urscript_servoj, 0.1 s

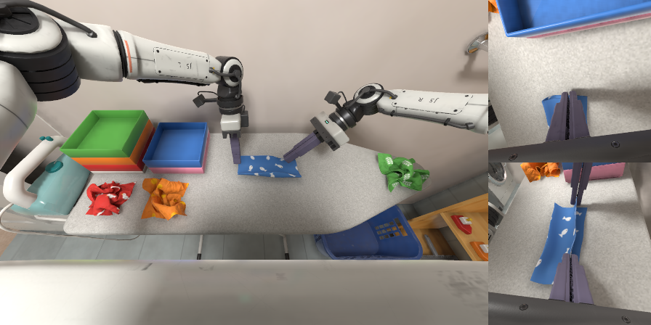R joints 91 48 -113 82 -36 63 108, 466 -146 911, -20 68 -71, 96 0 -27, 2. L joints 102 6 -121 69 -51 74 -40, 463 24 905, -27 -7 -96, 96 0 -27, 2. Torso joints 385. Base. Head 0 55. Camera 142 0 1343, 57 0 -82, 0 -100 0
servoj([1.5873, 0.8304, -1.9767, 1.4260, -0.6312, 1.0937, 1.8765]) # right
rq_move(251) # right
servoj([1.7726, 0.1098, -2.1171, 1.1990, -0.8922, 1.2945, -0.7012]) # left
rq_move(251) # left
set_torso([0.385])
set_base([0.000, 0.000, 0.0000])
set_head([0.0008, 0.9587])

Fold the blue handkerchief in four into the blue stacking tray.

servoj([1.5920, 0.8280, -1.9765, 1.4199, -0.6364, 1.0983, 1.8737]) # right
rq_move(255) # right
servoj([1.7748, 0.1091, -2.1172, 1.1954, -0.8965, 1.2934, -0.7023]) # left
rq_move(255) # left
set_head([-0.0006, 0.9576])
